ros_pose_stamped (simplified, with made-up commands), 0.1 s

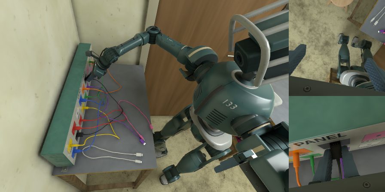R 569 -427 132, 59 -15 -79, -25 -97 0, 19. L 340 279 445, 0 0 -100, 0 -100 0, 110. Base. Camera 560 214 740, -33 -56 -76, -93 34 15
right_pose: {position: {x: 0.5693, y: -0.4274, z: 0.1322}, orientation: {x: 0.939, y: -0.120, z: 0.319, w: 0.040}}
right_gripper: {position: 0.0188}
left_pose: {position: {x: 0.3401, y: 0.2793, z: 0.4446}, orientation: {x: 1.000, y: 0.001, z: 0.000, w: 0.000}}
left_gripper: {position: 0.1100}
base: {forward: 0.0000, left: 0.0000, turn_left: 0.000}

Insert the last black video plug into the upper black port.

right_pose: {position: {x: 0.5682, y: -0.4272, z: 0.1333}, orientation: {x: 0.939, y: -0.124, z: 0.319, w: 0.041}}
right_gripper: {position: 0.0338}
left_pose: {position: {x: 0.3397, y: 0.2794, z: 0.4447}, orientation: {x: 1.000, y: 0.001, z: 0.000, w: 0.000}}
base: {forward: -0.0001, left: 0.0000, turn_left: 0.000}
